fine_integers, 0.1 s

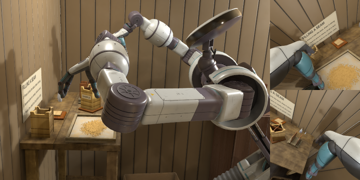R 613 -579 1098, 0 0 -100, 100 0 0, 119, tips 21 -14 152, 30 130 154, 6 130 155. L 704 43 1038, 0 0 -100, -100 0 0, 119, tips 22 14 152, 30 -130 154, 6 -130 154. Base. Camera 446 1395 1444, 2 -96 -27, -100 -3 4
61318,-57908,109769,22218,22207,5,11900,2128,-1361,15190,2993,12960,15360,575,13027,15451,70375,4273,103760,-22220,22208,1,11900,2155,1356,15194,2991,-12966,15358,582,-13018,15446,0,0,0

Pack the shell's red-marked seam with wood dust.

62369,-57236,109670,21709,22274,-249,11900,2128,-1261,15190,2993,12860,15360,575,12927,15451,70894,4344,103561,-21550,22696,58,11900,2155,1256,15194,2991,-12866,15358,582,-12918,15446,6,22,5
